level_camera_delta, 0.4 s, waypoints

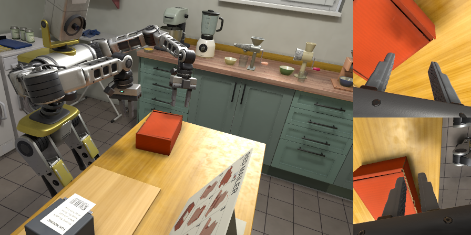R -140 488 915, 11 99 4, -97 10 24, 20. L 66 502 1083, -4 97 -24, 95 11 31, 52. Base. Camera 648, 5 47 88, 99 -10 0

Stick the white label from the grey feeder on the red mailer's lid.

R491492415481545488500 L512505519512446507492 B500500500
